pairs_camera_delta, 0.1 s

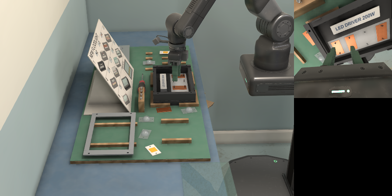R 122 -92 1851, 2 87 49, 29 -48 83, 40. Base. Camera 932, -3 -87 -49

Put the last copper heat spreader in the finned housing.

position x=-17 y=+17 z=-30 rotation rx=+0.3 ry=+17.0 rz=+9.5 grip=+27 | base forward=+0 left=+0 turn_left=+0.0
